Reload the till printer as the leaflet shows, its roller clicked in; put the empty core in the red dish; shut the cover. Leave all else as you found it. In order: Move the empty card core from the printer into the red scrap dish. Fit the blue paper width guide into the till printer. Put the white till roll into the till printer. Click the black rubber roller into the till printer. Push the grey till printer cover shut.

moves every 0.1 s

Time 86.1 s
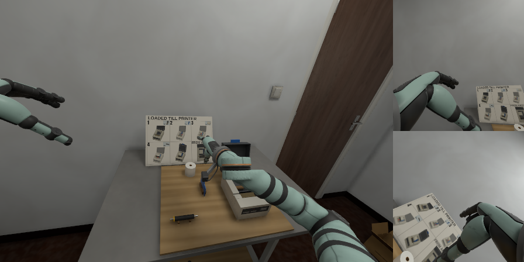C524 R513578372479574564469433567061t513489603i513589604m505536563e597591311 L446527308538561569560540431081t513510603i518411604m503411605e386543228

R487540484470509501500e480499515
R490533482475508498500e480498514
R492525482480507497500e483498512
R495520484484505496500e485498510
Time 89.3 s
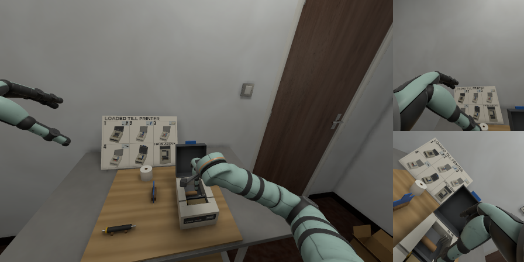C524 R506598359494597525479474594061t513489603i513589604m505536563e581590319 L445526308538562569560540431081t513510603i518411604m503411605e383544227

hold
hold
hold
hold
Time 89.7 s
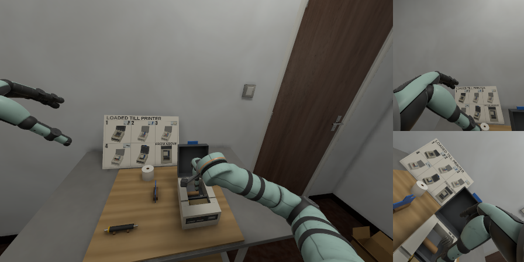C524 R508598360494597525479474594061t513489603i513589604m505536563e586589320 L446527308539561569560540431081t513510603i518411604m503411605e387544228

hold
hold
hold
R499499499t500501500i500499500
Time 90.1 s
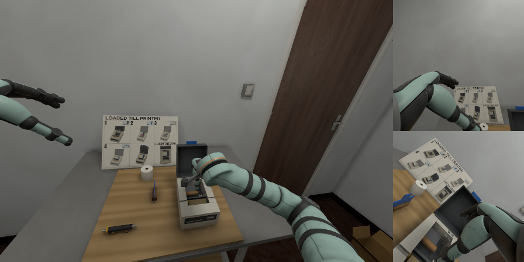C524 R508598360494597525479474594061t513489603i513589604m505536563e584589320 L446527308538561569560540431081t513510603i518411604m503411605e386544228

R500501500499500500500t500507501i500493501
R500503501498500500500t500512501i500488501
R500505502498500499500t500515501i500485501
R500506503498500499500t500513500i500486500
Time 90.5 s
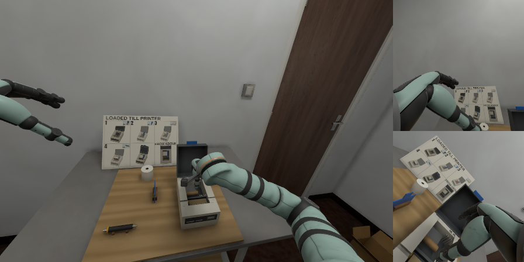C524 R508600361495597523479476595043t513501605i513577605m505536563e584590319 L446527308538561569560540431081t513510603i518411604m503411605e386544228

R500506503498500500500t500512500i500487500
R499506502497500500500t500513500i500488500
R499506503497500499500t500512500i500489500
R500506503498500499500t500509500i500495500
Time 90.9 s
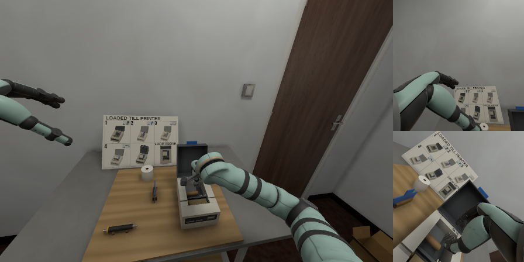C524 R508603362496598519479481596020t513516605i513561605m505536563e584591319 L446527308538561569560540431081t513510603i518411604m503411605e386544228

R500506503498500499500t500502500i500496500
R500506503497500499500t500503500
R499506503497500500500t500502499i500496499m500500499
R499506503498501500500t500502500i500499500
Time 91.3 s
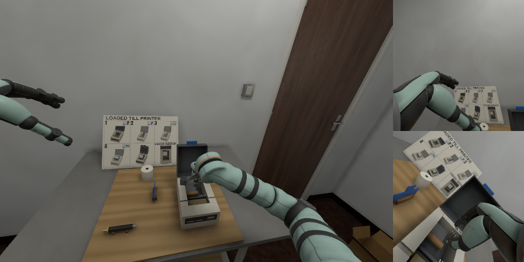C524 R507607364496599515479485597014t513520604i513557605m505536563e583592319 L446527308538561569560540431081t513510603i518411604m503411605e386544228

R500506503498501499500t500503499i500497499
R500506503498500499500t500507499i500493499m500500498
R500506502497500499500t499500500i499501500m500500501
R500507502497500500500
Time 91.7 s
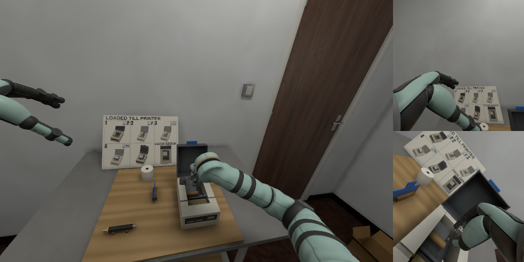C524 R507611366498599511479489597007t513525604i513553604m505536561e582593319 L446527308538561569560540431081t513510603i518411604m503411605e386544228

R500507503498500500500t500497501
R500506503498500499500
R499506503497500499500
R499508503
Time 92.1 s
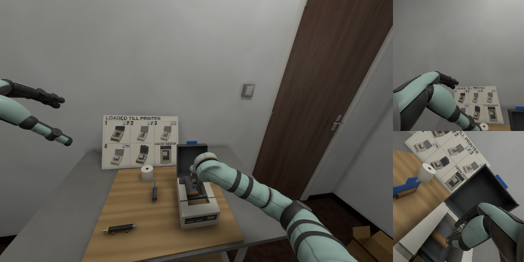C524 R507614367499600507479493598012t513522605i513557605m505536563e581594319 L446527308538561569560540431081t513510603i518411604m503411605e386544228

R500510503498500500500
R501515501
R500521500
R500522499500500500500
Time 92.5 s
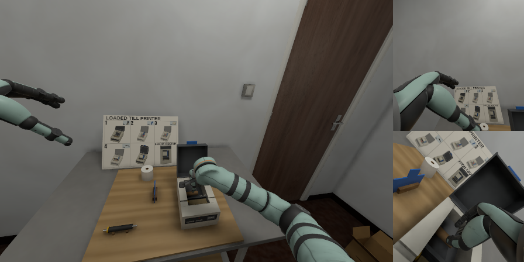C524 R507622369499600505479495598012t513522605i513557605m505536563e581597318 L446527308538561569560540431081t513510603i518411604m503411605e386544228

R500519499
R500513499
R500506499
hold
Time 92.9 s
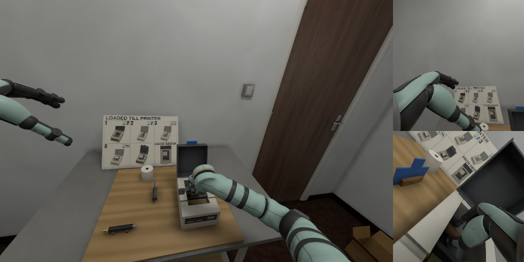C524 R507628369499600505479495598012t513522605i513557605m505536563e581599316 L446527308538561569560540431081t513510603i518411604m503411605e386544228

Rt500499500
R500500499t500503500i500498500
Rt500505500i500496500
hold
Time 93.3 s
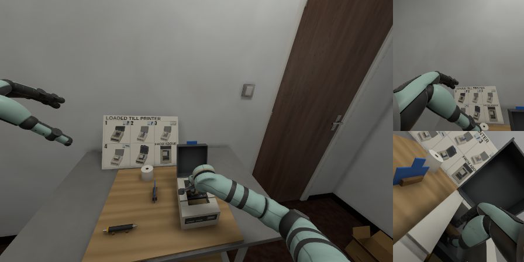C524 R507629369499600504479496598008t513525604i513555605m505536563e581600316 L446527308539561569560540431081t513510603i518411604m503411605e386544228

Rt500504500i500496500
Rt500500499i501500500
Rt500504499i501496499m500500499
Rt500509497i501491497m500500497
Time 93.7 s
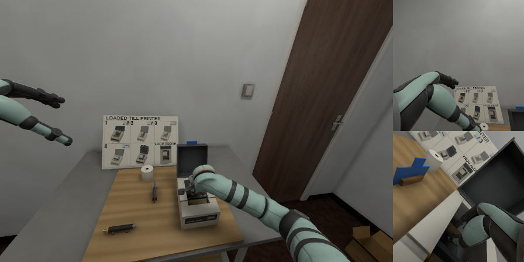C524 R507629369499600504479495598006t513527604i513554605m505536563e581600316 L446527308539561569560540431081t513510603i518411604m503411605e386544228

Rt501512497i501489497
Rm500500497
Rm500500497
Ri502490497
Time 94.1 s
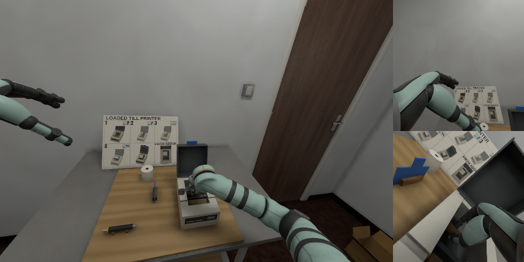C524 R507629369499600504479495598004t513528604i513553605m505536559e581600316 L446527308538561569560540431081t513510603i518411604m503411605e386544228

Rm500500497
hold
R500498499
R501492499m500500498
R502484499
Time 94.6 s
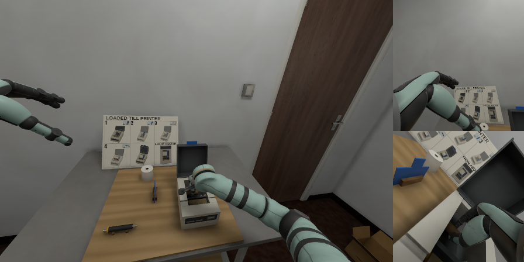C524 R507628369499600504479496598003t513529604i514553605m505536556e581599316 L446527308539561569560540431081t513510603i518411604m503411605e386544228

R502472499
R504463499m500501498
R511461500500498500500
R519464502501495501500
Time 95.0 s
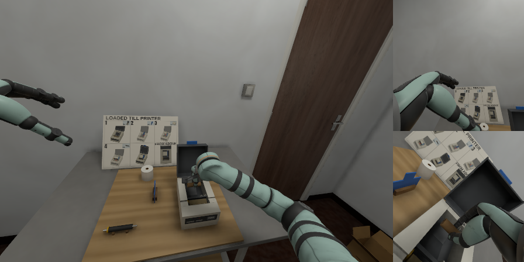C524 R509616369499600505479495598004t513529604i514553605m505537554e583592319 L446527308539561569560540431081t513510603i518411604m503411605e386544228

R534473507502490501500
R545482512503485502500e539489480
R546490519504483503500e533497477
R541497527504482503500e520504482
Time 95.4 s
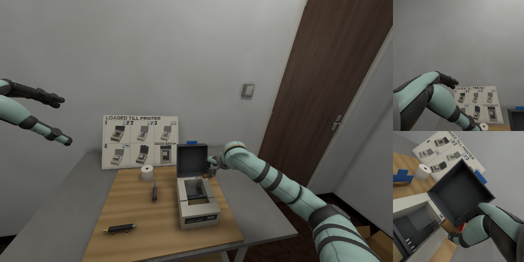C524 R527606375494600508459490591004t513529604i514553605m505537553e598587312 L446527308539561569560540431081t513510603i518411604m503411605e386544228

R527504538504481502500
R513511548505481502500
R501515552505481502500
R491518550505481502500
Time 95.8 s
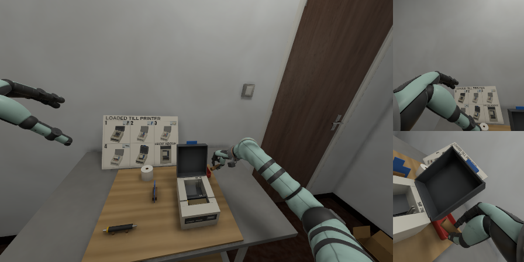C524 R534610395487599511436483575004t513529604i514553605m505537553e592591314 L446527308538561569560540431081t513510603i518411604m503411605e386544228

R479519543505482502500
R471520535505484502500t502510497
R473515523505487501500
R479509513503491500500
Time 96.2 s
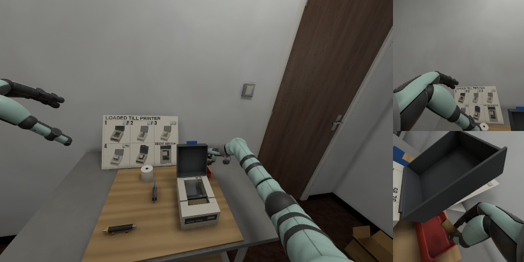C524 R525619411480597512421476556004t513529604i514553605m505537553e571591324 L446527308538561569560540431081t513510603i518411604m503411605e386543227

R489503505502496499500
hold
R499497498
hold
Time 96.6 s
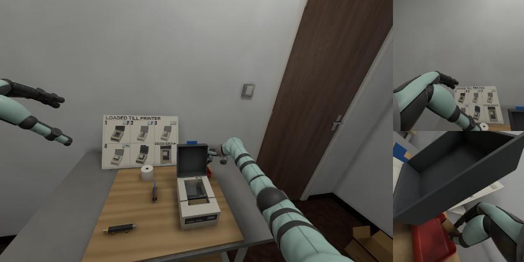C524 R522620413480597513419476553004t514528604i514553605m505537553e567589326 L446527308538561569560540431081t513510603i518411604m503411605e386543228

hold
hold
hold
R499497497
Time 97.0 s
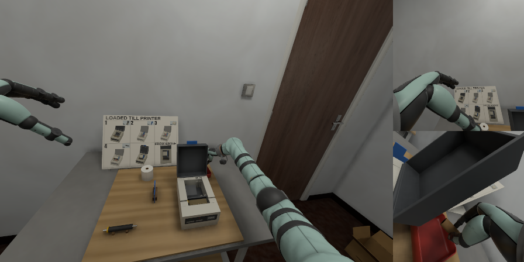C524 R522620413480597513419476553004t514528604i514553605m505537553e567589326 L446527308539561569560540431081t513510603i518411604m503411605e386543228

hold
hold
hold
R499504499
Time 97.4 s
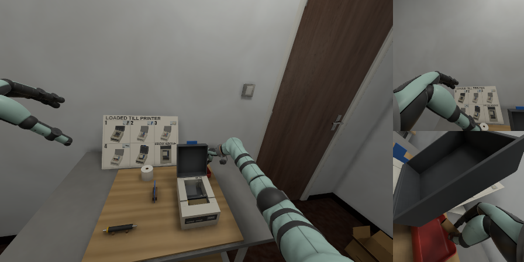C524 R522620413480597513419476553004t514528604i514553605m505537553e567589326 L446527308538561569560540431081t513510603i518411604m503411605e386543228

R499511499500501500500
R499517499500502500500
R499521499500502500500
R500520499
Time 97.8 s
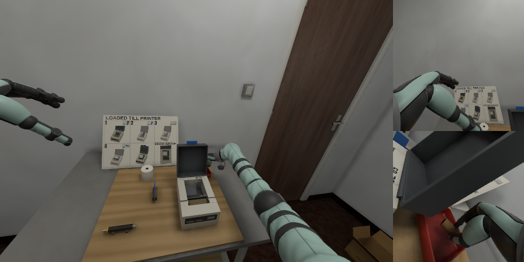C524 R521629413480597513420476555004t514528604i514553605m505537553e565592325 L446527308538561569560540431081t513510603i518411604m503411605e386543228

R500516499500501500500
R500510498
R500505498t501508498i500492498
Rt500503499i500497499
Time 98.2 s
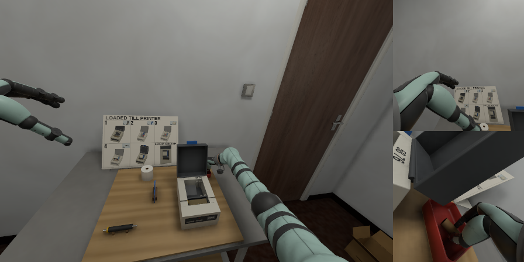C524 R522634413480597513420476555004t514528604i513553605m505537553e563593325 L446527308538561569560540431081t513510603i518411604m503411605e386543228

Rt500499500i500501500
Rt500499500i501501500
Rt500498500i501502500
Rt500498500i500502500
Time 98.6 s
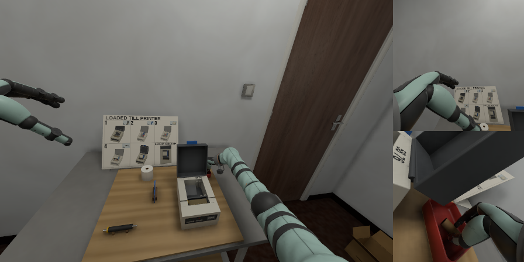C524 R522634414480597513420476555008t513526604i514555605m505537553e563593325 L446527308538561569560540431081t513510603i518411604m503411605e386543228

Rt500493500i500505500m500500501
Rm500499505
Ri499502500m500500505
Rm500500505
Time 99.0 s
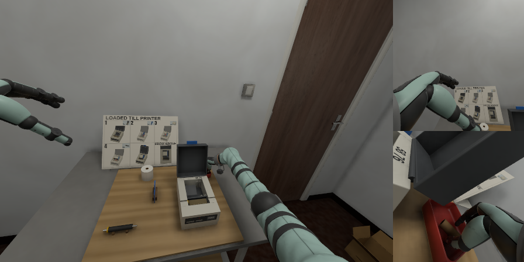C524 R522634414480597513420476555015t513520604i513559605m505537557e563593325 L446527308538561569560540431081t513510603i518411604m503411605e386543228

Rt499499500i499500500m500500505
Rm500499503
Rm500500503
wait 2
R500491498
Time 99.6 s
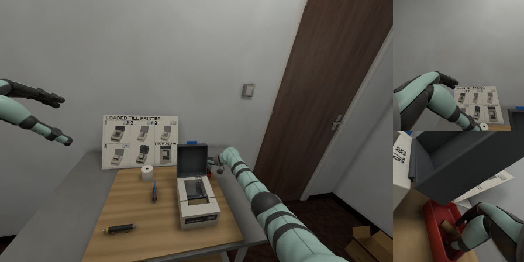C524 R522634414480597513420476555016t513520604i513559605m505537562e563593325 L446527308538561569560540431081t513510603i518411604m503411605e386543228

R500482498
R500470498
R500460498
R499455497
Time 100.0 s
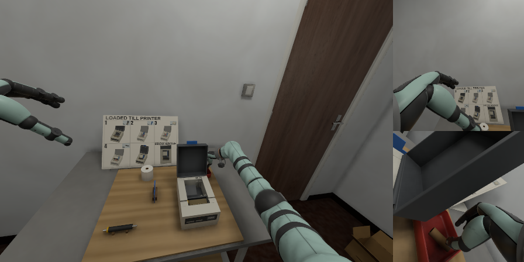C524 R522625414480597514420476555016t513520604i513559605m505537562e566590326 L446527308539561569560540431081t513510603i518411604m503411605e386543227

R500456498
R500466498
R500478498
R500488499
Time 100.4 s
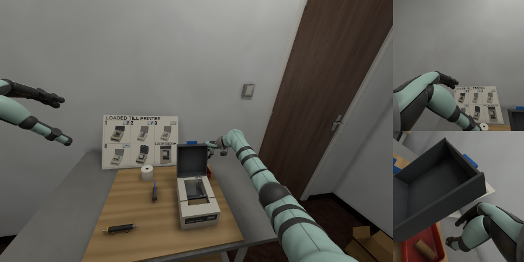C524 R522609413480597514420476556016t512520604i513559605m505537562e568585327 L446527308538561569560540431081t513510603i518411604m503411605e386543228

hold
R499498498
hold
hold
Rt500496501i500505501m500500504
